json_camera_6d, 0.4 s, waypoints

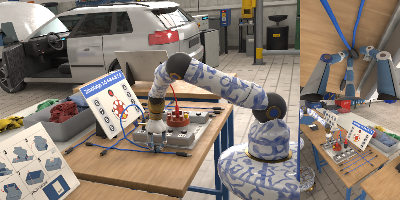R 22 224 1476, -2 96 28, 65 -20 74, 26, tips 0 -13 147, 31 18 146, -12 7 147. Base. Camera 1496, -9 -95 -30
{"arm": {"position": [0.022, 0.224, 1.476], "rotation": [-0.763, -0.196, 0.616, 0.646, -0.197, 0.738], "gripper": 0.026, "thumb": [0.000, -0.013, 0.147], "index": [0.031, 0.018, 0.146], "middle": [-0.012, 0.007, 0.147]}, "base": [0.000, 0.000, 0.000]}

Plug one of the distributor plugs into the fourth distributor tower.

{"arm": {"position": [0.022, 0.225, 1.476], "rotation": [-0.762, -0.197, 0.617, 0.647, -0.197, 0.737], "gripper": 0.017, "thumb": [0.000, -0.008, 0.147], "index": [0.027, 0.016, 0.146], "middle": [-0.008, 0.004, 0.147]}, "base": [0.000, 0.000, 0.000]}
